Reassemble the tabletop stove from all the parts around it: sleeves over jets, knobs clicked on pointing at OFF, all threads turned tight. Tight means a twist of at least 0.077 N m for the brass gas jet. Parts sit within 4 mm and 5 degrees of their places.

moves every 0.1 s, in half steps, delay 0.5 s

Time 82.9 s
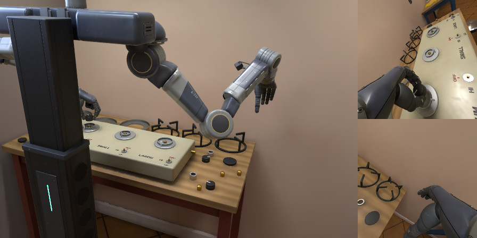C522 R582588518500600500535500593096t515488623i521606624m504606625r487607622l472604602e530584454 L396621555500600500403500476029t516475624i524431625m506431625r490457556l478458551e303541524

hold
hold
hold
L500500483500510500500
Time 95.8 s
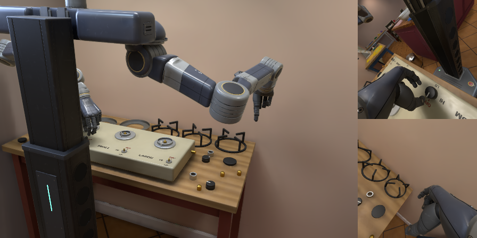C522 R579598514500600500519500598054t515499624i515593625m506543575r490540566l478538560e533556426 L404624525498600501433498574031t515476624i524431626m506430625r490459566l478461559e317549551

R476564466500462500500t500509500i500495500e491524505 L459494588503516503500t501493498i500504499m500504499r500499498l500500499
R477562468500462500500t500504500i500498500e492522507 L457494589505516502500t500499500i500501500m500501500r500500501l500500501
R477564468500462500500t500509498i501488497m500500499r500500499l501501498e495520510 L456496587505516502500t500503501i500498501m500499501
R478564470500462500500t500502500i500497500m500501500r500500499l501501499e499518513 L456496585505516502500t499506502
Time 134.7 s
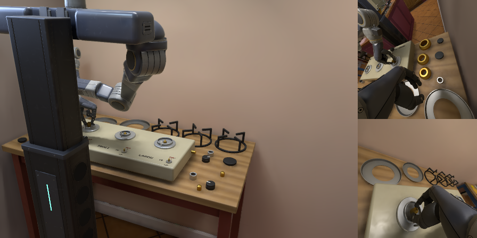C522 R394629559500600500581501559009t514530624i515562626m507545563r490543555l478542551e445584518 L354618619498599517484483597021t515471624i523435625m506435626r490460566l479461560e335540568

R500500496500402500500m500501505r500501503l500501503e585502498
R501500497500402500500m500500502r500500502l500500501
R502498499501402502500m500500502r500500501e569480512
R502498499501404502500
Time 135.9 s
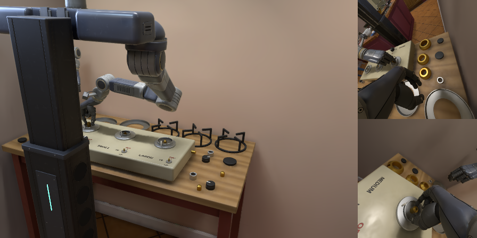C522 R394630559501600500409501541014t515526624i515567625m506543574r490540566l479539559e491584523 L354617619498599517484483597021t515471624i523435625m506435626r490460566l479461560e335540568

R501500497500502500500t500505500i500495500
R501500497500506500500i501495500
R501500497500510500500t500504500i501494500
R500500496500510500500t500504500i501494500
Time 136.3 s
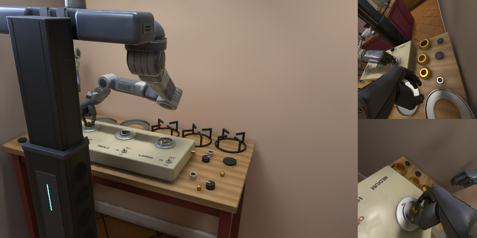C522 R394629559500600500407500536014t515526624i515567625m506543574r490540566l479539559e491584524 L354617619498599517484483597021t515471624i523435625m506435626r490460566l479461560e334540568

R500498496500516500500t500504500i500495500
R501498497502524499500t500505498i500495498e497504497
R503500497501548497500t501512496i501488495m500500497r500500497l500501498
R503500497499578498500t502518493i503482492l501500497
R500498496500594500500i503481493m500500497r500500497l501501497
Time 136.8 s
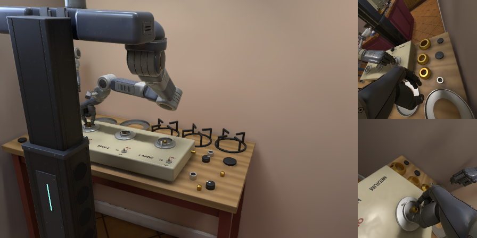C522 R394630559500600500408500540007t515531624i516562626m506543574r490540566l479539559e491584523 L354617619498599517484483597021t515471624i523435625m506435626r490460566l479461560e334540568

R500498496500596500500t502518494m500500497r500500497l501501497
R499498498502596499500m500500497r500500497e425508499
R499498498502598499500m500500497r500500497l500500498
R499498498502596499500m500500497r500500497l500500498
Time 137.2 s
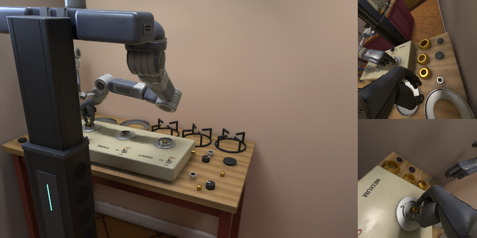C522 R394630559501600500419501558004t515533624i515561626m506543574r490540566l478539559e490587522 L354617619498599517484483597021t515471624i523435625m506435626r490460566l479461560e334540568

R499498498500594500500e409482509
R501498497500590500500t505519493m500500497r500501497l500501498
R499498498500586500500
R499498498499588498500m500500497l500501498
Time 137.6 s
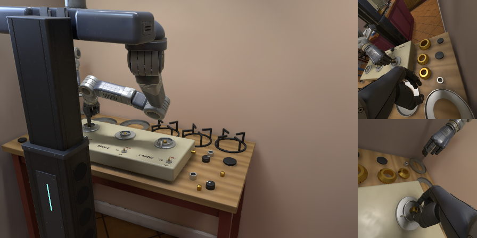C522 R394630559500600499476501597003t514533624i516559625m506544570r490540561l479540555e477592518 L354617619498599517484483597021t515471624i523435625m506435626r490460566l479461560e334540568

R499496498499590498500
R499496498500562500500m500501498r499501499l500501499
R499498498500526500500
hold
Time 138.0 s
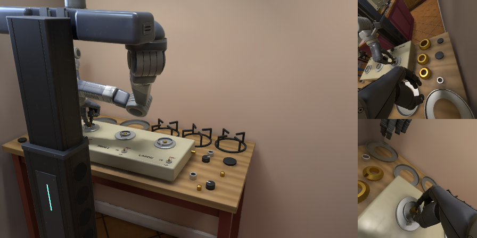C522 R394630559499600499544501590003t513533624i516559625m506544567r490540558l479540553e459590519 L354617619498599517484483597021t515471624i523435625m506435626r490460566l479461560e335540568

Rt506518494m500500499r500502499
Rt505516495i503485494r500501500
Rt502507498i501494498
R500498500501496502500t499500500i500501500m500500501r500499500
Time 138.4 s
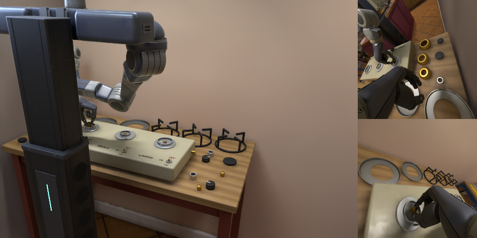C522 R394630559500600500585500553003t513533624i516559625m506544564r490541557l478541551e443584517 L354617619498599517484483597021t515471624i523435625m506435626r490460566l479461560e335540568

R500498500501490502500t499498500i499502500m500500501r500499500
R500498500498484501500t500497500i500503500
R502498499498456501500t501496500i500503500e536510510
R501498497500422500500t501496500i500505500m500500502r500499504l501498502
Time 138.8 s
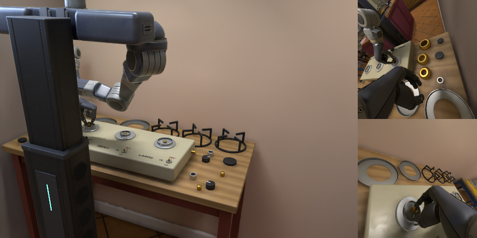C522 R394630559500600500588500548004t514533624i516559625m507545563r490543556l478542551e442584517 L354617619498599517484483597021t515471624i523435625m506435626r490460566l479461560e335540568

R502500495500404500500t501497500m500500504l500499502
R502500495500400500500m500499504r500499507l501498505e594528505
R503500497500398500500m500497505l500499503
R501500497500398500500t501500500m500498505r500500504l501498504
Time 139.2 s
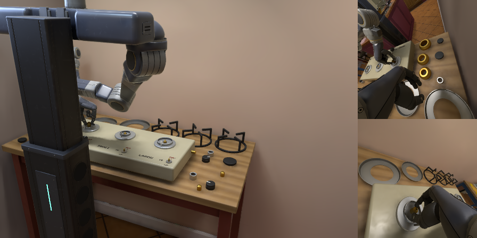C522 R394630559500600500584501554008t513531624i515562625m507545564r490542556l478542551e444584517 L354617619498599517484483597021t515471624i523435625m506435626r490460566l479461560e335540568

R499498498500398500500r500500502l501499503e590506496
R501498497500398500500r500500502
R501498497500398500500m500500502r500500502l500500502e576482508
R501498497501400502500m500501502
